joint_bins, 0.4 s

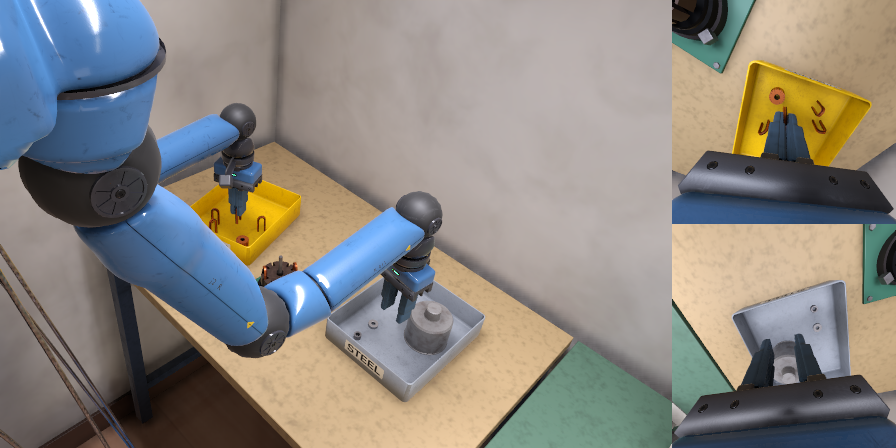R joints 5 22 84 0 -106 0, 566 -260 1016, 1 0 -100, 10 100 0, 31. L joints -1 21 77 0 -98 26, 562 202 967, 0 -1 -100, -42 91 0, 5. Torso joints 845. Base. Camera -97 -648 1810, 59 50 -63, 70 -71 10

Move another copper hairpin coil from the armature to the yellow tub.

128 128 128 128 128 128 83 146 137 83 127 164 126 1 128 128 128 128
